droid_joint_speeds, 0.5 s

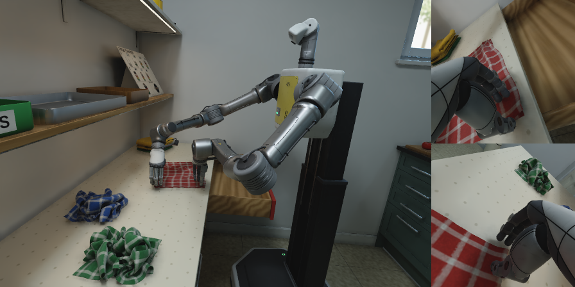R joints 57 22 -59 68 87 -59 -50, 676 2 831, 0 -1 -100, -3 100 -1, 36, tips 14 25 134, 25 76 135, 6 77 135, -12 77 132. L joints 40 36 -68 113 56 -52 -10, 480 -12 831, 0 -3 -100, -7 100 -3, 36, tips 14 -25 134, 25 -76 135, 7 -77 135, -11 -77 131. Torso joints 800. Base. Camera 514 1059 1313, -8 -96 -26, -100 7 7

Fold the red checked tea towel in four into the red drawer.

[-0.01, -0.03, 0.00, -0.07, 0.00, 0.01, -0.05, 0.66, 0.000, 0.000, 0.000, 0.000, 0.000, 0.000, 0.000, 0.000, 0.000, 0.000, 0.000, 0.000, -0.02, -0.02, -0.02, -0.04, -0.01, 0.03, -0.03, 0.66, 0.000, 0.000, 0.000, 0.000, 0.000, 0.000, 0.000, 0.000, 0.000, 0.000, 0.000, 0.000, 0.000, 0.000, 0.000, 0.000]
